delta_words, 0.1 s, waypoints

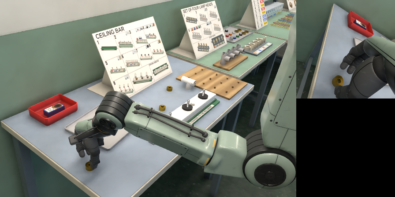R -130 580 631, 1 100 0, -54 0 84, 41, tips 19 26 149, 31 86 150, 8 86 150, -13 48 80. Base. Camera 624, 4 50 86, 100 -7 0

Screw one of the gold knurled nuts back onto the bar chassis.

R down 1 cw 1 close 2t500502500i500497500m500498500r500500500 B500500500
